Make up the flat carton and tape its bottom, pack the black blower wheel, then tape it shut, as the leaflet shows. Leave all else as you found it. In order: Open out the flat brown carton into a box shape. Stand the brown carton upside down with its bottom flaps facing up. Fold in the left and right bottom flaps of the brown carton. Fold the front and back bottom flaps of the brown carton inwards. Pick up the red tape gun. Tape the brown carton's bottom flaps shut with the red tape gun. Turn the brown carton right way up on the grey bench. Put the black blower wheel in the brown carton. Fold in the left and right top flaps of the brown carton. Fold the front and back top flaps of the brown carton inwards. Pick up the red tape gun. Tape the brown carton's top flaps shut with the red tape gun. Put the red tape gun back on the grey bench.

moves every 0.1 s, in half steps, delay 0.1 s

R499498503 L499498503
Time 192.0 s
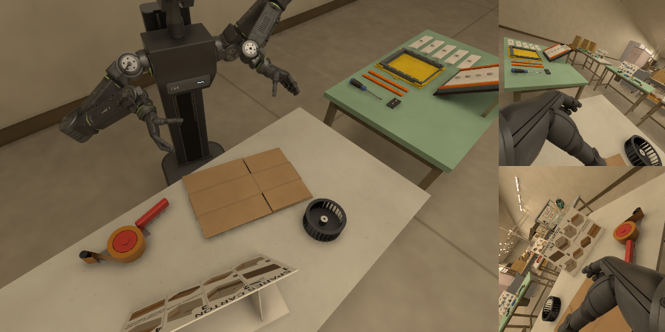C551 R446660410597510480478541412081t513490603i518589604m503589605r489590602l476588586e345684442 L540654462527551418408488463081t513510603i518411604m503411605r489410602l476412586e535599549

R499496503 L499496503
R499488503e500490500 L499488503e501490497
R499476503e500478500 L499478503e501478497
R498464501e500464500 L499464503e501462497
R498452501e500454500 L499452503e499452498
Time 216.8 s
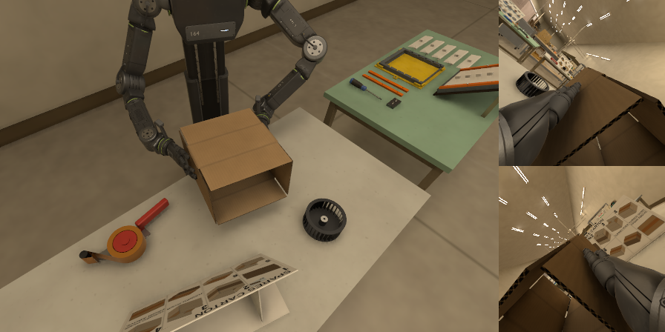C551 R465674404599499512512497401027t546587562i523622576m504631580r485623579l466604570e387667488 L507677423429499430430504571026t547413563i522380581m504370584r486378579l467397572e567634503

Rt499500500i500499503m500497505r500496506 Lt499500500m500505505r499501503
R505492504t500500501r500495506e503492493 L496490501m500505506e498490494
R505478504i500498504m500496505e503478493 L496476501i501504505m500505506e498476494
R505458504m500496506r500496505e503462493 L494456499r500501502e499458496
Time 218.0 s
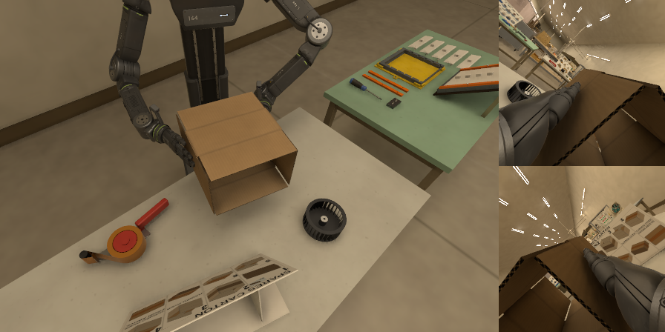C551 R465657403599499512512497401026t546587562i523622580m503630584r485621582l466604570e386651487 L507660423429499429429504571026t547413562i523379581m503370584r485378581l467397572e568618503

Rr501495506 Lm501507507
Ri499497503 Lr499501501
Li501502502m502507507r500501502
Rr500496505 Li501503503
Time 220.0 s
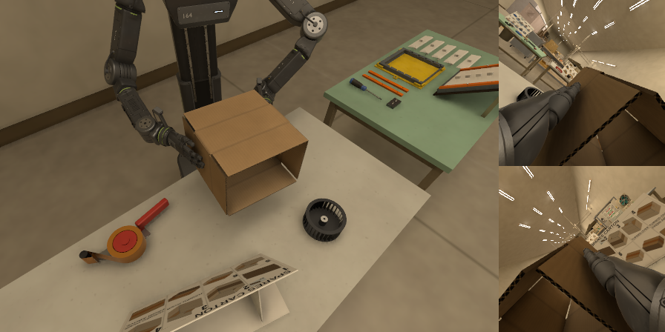C551 R471656401598499520520497402026t546587562i522621580m503630584r485622580l466604570e385649478 L511660425436499423423503564024t547413562i523381582m504372586r485379583l467397572e563616510

Ri500497503r500497503 B501489517
Rm501493508r501497504 Lr500498498 B501489517
Rr501497504 B501490517
Ri500497503m501493508r501497504 Lm502506506 B501491516
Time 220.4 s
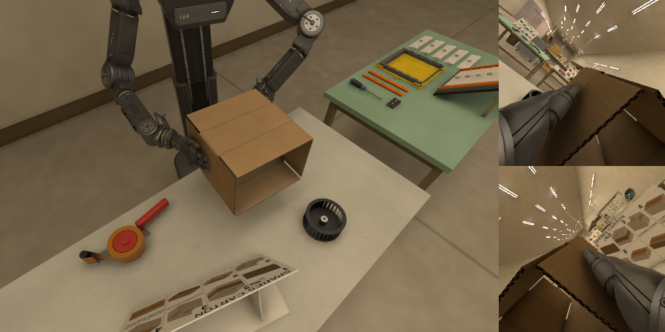C551 R474656400597499526526497403026t546587562i522621580m503630583r485622579l466604570e385649472 L513659426440499420420503560025t547413562i523381582m503371586r485378581l467397572e561616514

R507498507i500497504m501492509r500497505 B501491514
Rm501492510 Li500503504 B501491513
Ri500497504m501491510 B501492512
Rm501492509 B500494510
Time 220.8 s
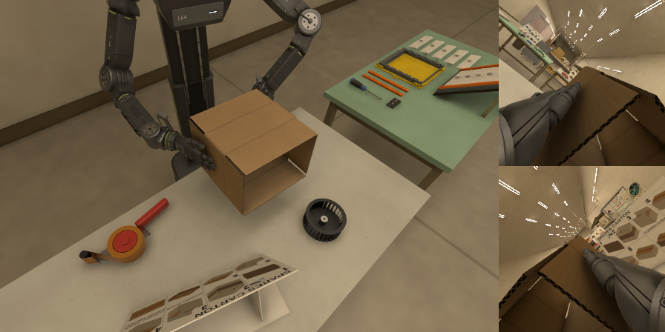C551 R477656399595499530530497405026t546587562i522621581m504630584r485622581l466604570e385649468 L515659427444499417417504556025t547413562i523380581m504371585r485377580l467397572e559616517

Rm501490510r500497504 Li499503504 B500495508
Lm501507508 B500496507
Ri500498502 Lm501508508 B501497505
Rm501491508 Li500503504
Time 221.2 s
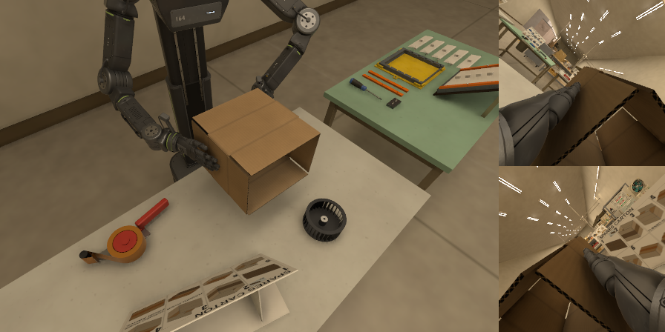C551 R479656399595499532532497405025t546587562i522620582m504629586r485622582l466604570e385649465 L516659428446499416416504554027t547413562i522378580m504370584r485377580l467397572e557617519

Rm501492508r500498502 Lm501509509 B500499501
Rm501493507 Lm501509509 B500499502
Li500505505m501509510 B500498504
Ri501499501 Li500504505 B500497505
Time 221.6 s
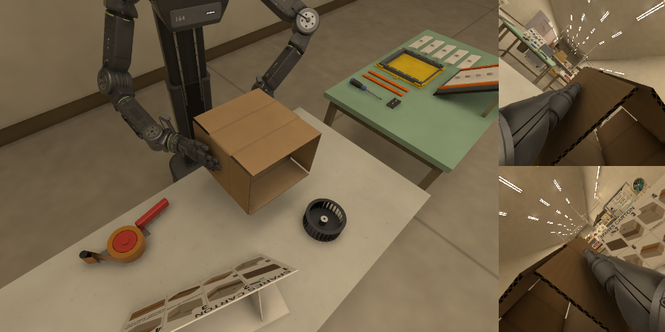C551 R480656399594499533533497406025t546587562i522620582m504629586r485622582l466604570e385649464 L516660428447499415415504553026t547413562i523378580m504370584r485377580l467397572e557617519

Lm501510510 B500495507
Li500503504 B501494509
Ri500499501 Li499505505 B501493511
Rm501492508 B501492513
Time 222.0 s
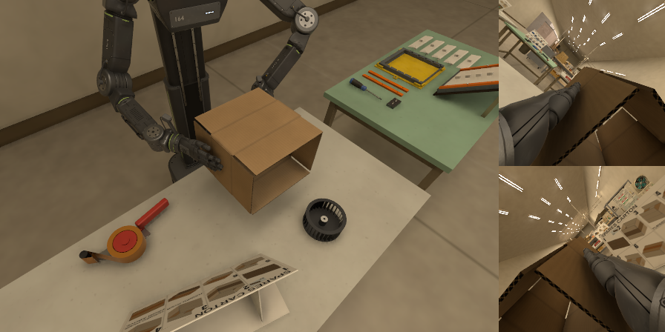C551 R481656399594499535535497406025t546587562i523620582m504629585r485622582l466604570e385649462 L517659428449499414414504551026t547413562i523379581m504371585r485377580l467397572e556617520

Ri500499501 Li500504504 B501491514
Lm501509509 B501491515
B501491516
Rm501491508 B501490517
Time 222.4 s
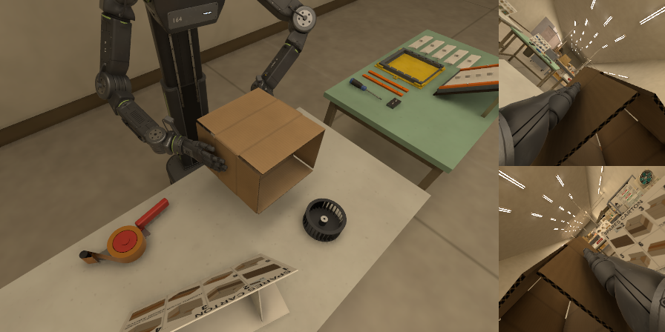C551 R483656398592499538538497408025t546587562i523620581m504629585r485622581l466604570e385649458 L518660429452499412412504548025t547413562i522380582m504371585r485377580l467397572e554617523

Rr500497503 B501489517
B501489517
B501489517
Rm500492508 B501489518
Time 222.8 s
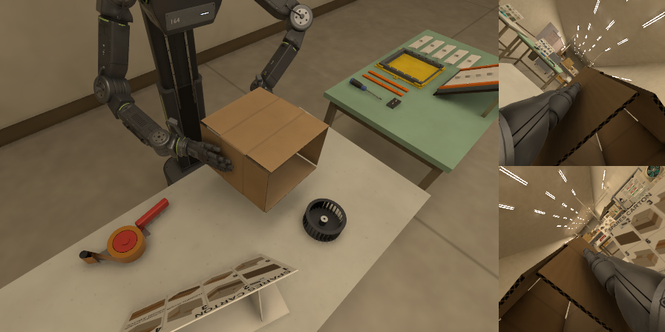C551 R487656398590499543543497410025t546587562i523620581m504629585r485622582l466604570e385649453 L520660431456499410410504544025t547413562i522380581m504371585r485377580l467397572e551617526

Li500504503 B501489518
B501490517
B501490515
Rm501492509r501497503 Li500502503m501510510 B501491514
